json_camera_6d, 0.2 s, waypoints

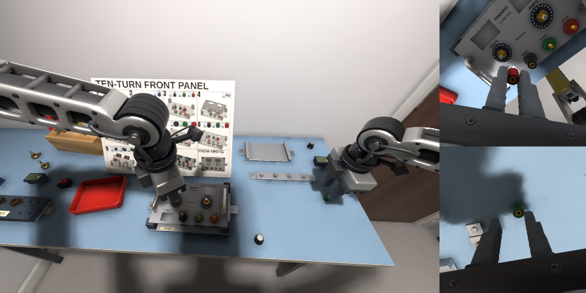R 318 124 481, 0 70 72, -4 72 -70, 30. L -111 108 391, -1 70 72, 51 62 -60, 15. Base. Head 0 46. Camera 474, 0 -70 -72
{"right": {"position": [0.318, 0.124, 0.481], "rotation": [0.999, 0.026, -0.026, -0.037, 0.717, -0.696], "gripper": 0.030}, "left": {"position": [-0.111, 0.108, 0.391], "rotation": [0.858, -0.364, 0.362, 0.513, 0.618, -0.595], "gripper": 0.015}, "base": [0.000, 0.000, 0.000], "head": [0.002, 0.798]}

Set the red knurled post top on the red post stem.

{"right": {"position": [0.318, 0.124, 0.482], "rotation": [0.999, 0.024, -0.025, -0.035, 0.720, -0.693], "gripper": 0.030}, "left": {"position": [-0.051, 0.126, 0.384], "rotation": [0.671, -0.532, 0.517, 0.742, 0.480, -0.468], "gripper": 0.000}, "base": [0.000, 0.000, 0.000], "head": [0.002, 0.798]}
